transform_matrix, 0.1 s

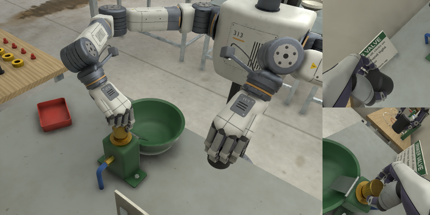R 593 -174 982, 0 0 -100, -4 100 0, 23, tips 17 21 125, 15 73 125, 7 45 63, -10 43 56, -22 42 51. L 566 114 1073, 0 0 -100, -99 17 0, 47, tips 15 -13 125, 21 -75 125, 4 -76 126, -13 -68 122, -28 -70 110. Base. Camera 962 214 1508, -63 -42 -65, -59 81 5
right matrix: -0.999 -0.040 -0.002 0.593 -0.040 0.999 -0.004 -0.174 0.002 -0.004 -1.000 0.982; gripper: 0.023; thumb: 0.017 0.021 0.125; index: 0.015 0.073 0.125; middle: 0.007 0.045 0.063; ring: -0.010 0.043 0.056; little: -0.022 0.042 0.051
left matrix: -0.168 -0.986 0.000 0.566 -0.986 0.168 0.002 0.114 -0.002 0.000 -1.000 1.073; gripper: 0.047; thumb: 0.015 -0.013 0.125; index: 0.021 -0.075 0.125; middle: 0.004 -0.076 0.126; ring: -0.013 -0.068 0.122; little: -0.028 -0.070 0.110
base: 0.000 0.000 0.000

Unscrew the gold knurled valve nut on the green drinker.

right matrix: -0.902 -0.431 0.000 0.595 -0.431 0.902 -0.006 -0.175 0.002 -0.005 -1.000 0.982; gripper: 0.008; thumb: 0.014 0.033 0.122; index: 0.017 0.061 0.123
left matrix: -0.169 -0.986 -0.001 0.567 -0.986 0.169 0.001 0.114 -0.001 0.001 -1.000 1.073; gripper: 0.032; thumb: 0.016 -0.039 0.120; index: 0.019 -0.061 0.123; middle: 0.005 -0.066 0.123; ring: -0.012 -0.067 0.121
